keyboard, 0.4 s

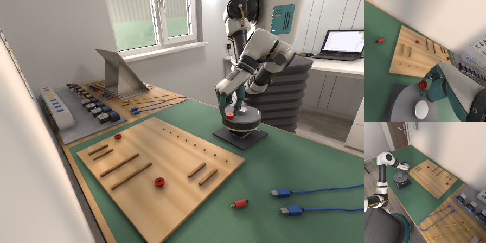R 130 279 539, 0 100 0, -94 0 -33, 11, tips 14 29 124, 15 65 126, 7 45 63, -10 42 56, -22 42 51. Base. Camera 387, -4 48 88, 100 9 0

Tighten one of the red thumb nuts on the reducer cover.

> q35 z6 thumb 0 -6 1 index 1 5 1
